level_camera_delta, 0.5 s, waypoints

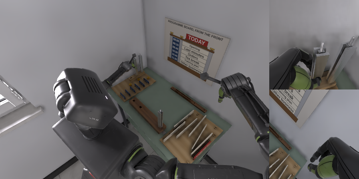R 342 574 423, -1 100 0, 64 1 77, 0, tips 15 37 124, 16 56 126, 6 44 74, -10 40 66, -22 39 60. L -95 807 1017, 52 77 38, 60 -1 -80, 17, tips 15 -30 124, 24 -62 126, 6 -63 125, -9 -40 59, -21 -40 54. Base. Camera 939, -9 73 67, 99 12 0

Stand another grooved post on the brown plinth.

R500500500500500500501t500500500i500500500m500500500r500499500l500500500 L501435485500505500485t502486496i499507498m500506498r499498497l500499498 B500500500
